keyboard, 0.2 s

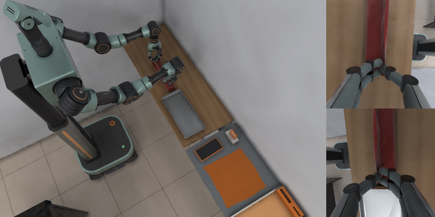R -4 1418 851, -20 97 13, 88 12 45, 0, tips 0 -7 146, 12 5 147, -12 4 147. L -91 1419 1023, -2 97 -24, -89 -13 -45, 0, tips 0 7 146, 12 -4 147, -12 -4 147. Base. Camera 1493, -2 91 42, 100 3 0

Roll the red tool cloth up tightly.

B -36 0 0.0
